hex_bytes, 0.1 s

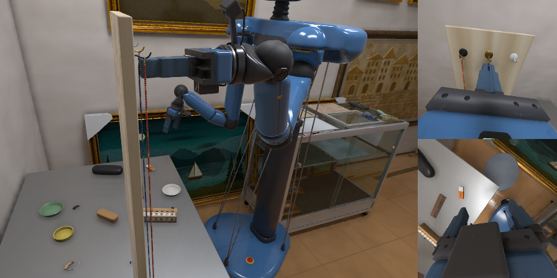R -179 624 1392, -25 97 -1, 41 12 90, 94. L -89 88 420, -94 4 -35, -35 9 93, 2. Camera 823, 3 44 90, 100 -6 0

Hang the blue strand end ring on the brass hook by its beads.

8008008008008008000007FA7FE804800800800DE0
